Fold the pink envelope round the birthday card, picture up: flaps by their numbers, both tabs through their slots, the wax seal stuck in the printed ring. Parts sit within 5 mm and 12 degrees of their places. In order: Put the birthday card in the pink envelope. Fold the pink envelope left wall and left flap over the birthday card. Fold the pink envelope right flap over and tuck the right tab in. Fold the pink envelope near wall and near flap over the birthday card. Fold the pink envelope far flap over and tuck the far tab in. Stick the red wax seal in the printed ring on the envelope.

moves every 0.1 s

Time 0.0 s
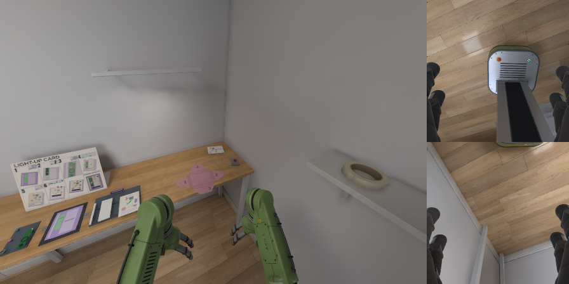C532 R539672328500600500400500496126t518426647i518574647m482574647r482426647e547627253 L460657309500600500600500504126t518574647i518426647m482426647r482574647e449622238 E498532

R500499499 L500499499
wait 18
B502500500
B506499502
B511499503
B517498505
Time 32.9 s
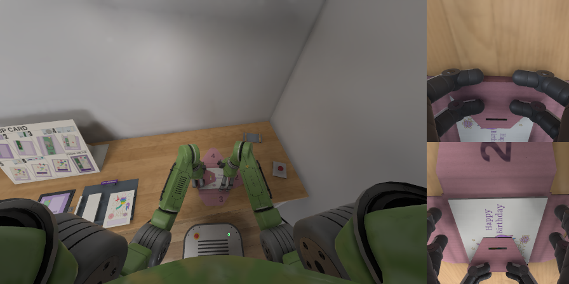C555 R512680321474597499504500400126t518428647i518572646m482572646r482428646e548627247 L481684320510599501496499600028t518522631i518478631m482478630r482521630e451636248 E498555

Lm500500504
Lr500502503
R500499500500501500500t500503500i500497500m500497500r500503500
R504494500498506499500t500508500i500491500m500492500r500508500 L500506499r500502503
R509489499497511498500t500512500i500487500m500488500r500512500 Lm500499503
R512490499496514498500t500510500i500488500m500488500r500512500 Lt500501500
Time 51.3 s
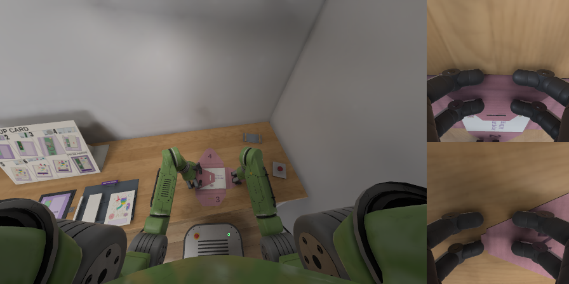C555 R540688318506600500400506496028t518478631i518522630m482522630r482476632e548634243 L479687320534594502496500600028t519522630i518478630m482478630r482522630e449638243 E498555

Ri500500501 Li500497504
R498500500500499499500r500512494
R497500500501499497500i500499501r500512494 Lt499503502
R497500500500499497500
R497501499500500497500
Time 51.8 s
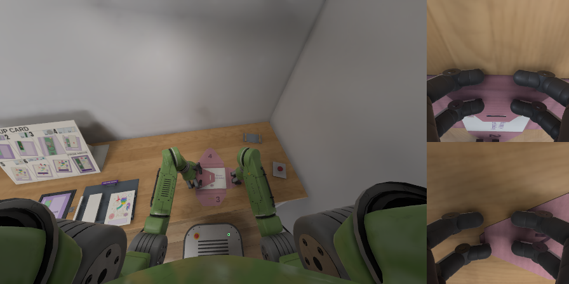C555 R539688318509600500401509496027t518478631i518521631m482522630r482486626e548634243 L479686320534594502496500600028t518523631i518479631m482478630r482522630e449638244 E498555

R499501500500500498500i500501500r500497502
Rr500492504 L501504499
Rm500500501
Ri500502501r500495503 Li500496503
R501500500500500501500i500502501
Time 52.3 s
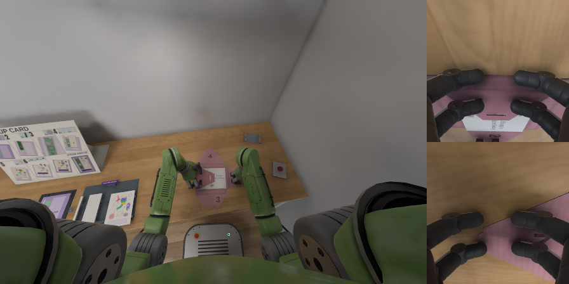C555 R539688318510599501401510496027t518479631i518521630m482522630r482479630e548634243 L479686320534594502496500600029t518523631i518479631m482478630r482522630e449638243 E498555

R503498500500500506500i500502501 Lt501501501
R506495500500500510500r500499500
R509496501500500510500
R509500501500500508500i500500499e498497499 Li500496503
R504504500 Lm500501500
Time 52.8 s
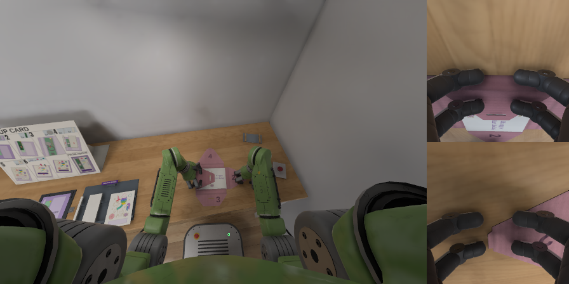C555 R542687318495600500400495496028t518478631i518522631m482522631r482478631e548634242 L479687320534594502496500600029t519523631i518478631m482478630r482522630e449638243 E498555

R499506500 Lt500500501
R496504500
R495501500 Lm500500501
R495500499499500499500 Lt499500501i500496503
R496500499499500498500t500499500
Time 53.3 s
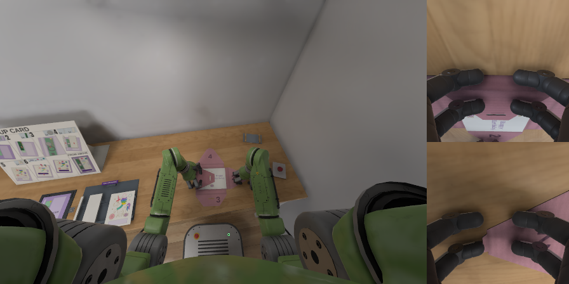C555 R540689318496600500400496496028t518478631i518522630m482522631r482476631e548634242 L479687320534594502496500600028t518522631i518478631m482478630r482522630e449638243 E498555

R497500499500500497500
R497500499500500497500r500503500
R497500499500500497500
R497500499500500497500r500505499
R498500499500500497500
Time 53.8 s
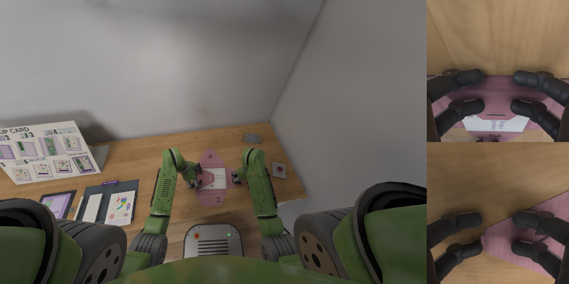C555 R539688318502600500400502496029t518478631i518522630m482522631r482475631e548634242 L479687320534594502496500600028t518522631i518478631m482478630r482522630e449638243 E498555

R498500499500500497500r500506499
R498501499500499497500r500506499
R498500500500500497500 Lm500499502
R498500500r500503499 Lt501500500
hold
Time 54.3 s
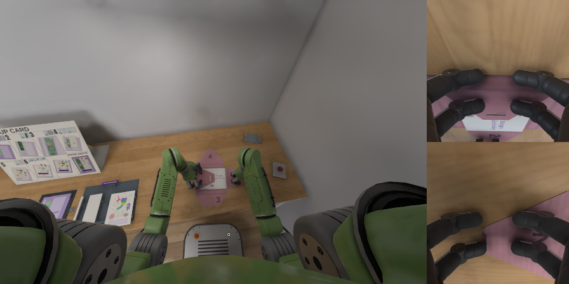C555 R539688318507600501400507496029t518478631i518522630m482522631r482479630e548634242 L479687320535594502496500600028t518522631i518478631m482478631r482522630e449638243 E498555

R498500500r500502499
R498500499500499501500 Lt500501500
R498501499500499502500
R499501500500500503500r500499500
R499501500499500503500
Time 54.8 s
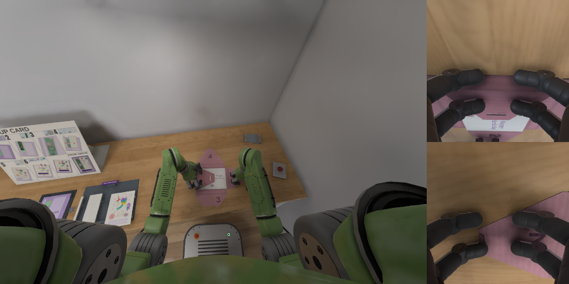C555 R538689318503600500400504496029t518478631i518522630m482522631r482481629e548634242 L479687320535594502496500600029t519522631i518478631m482479631r482522630e449638243 E498555

R499501500499500504500r500498501
R499501500500500504500r500498501 Lm500498501
R500500500500500503500m500501500r500498501
R501496499500500503500r500498501
R503491500500500503500r500497501 Lt500499500
